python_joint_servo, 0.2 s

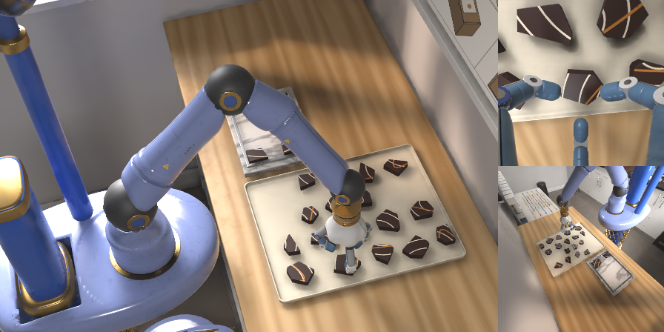R joints -7 40 -27 108 28 38 3, 495 -111 890, 0 0 -100, 77 -64 0, 48, tips 0 -32 133, 27 16 132, -28 16 133. Torso joints 578. Base. Camera 118 -1040 2428, 12 63 -77, 96 -28 -8
arm.servo_j([-0.119, 0.702, -0.468, 1.882, 0.484, 0.669, 0.052])
arm.gripper.move(0.048)
arm.move_thumb(0.000, -0.032, 0.133)
arm.move_index(0.027, 0.016, 0.132)
arm.move_middle(-0.028, 0.016, 0.133)
torso.move(0.578)
base.move(0.000, 0.000, 0.000)

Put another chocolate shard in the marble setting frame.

arm.servo_j([-0.119, 0.706, -0.475, 1.882, 0.492, 0.660, 0.068])
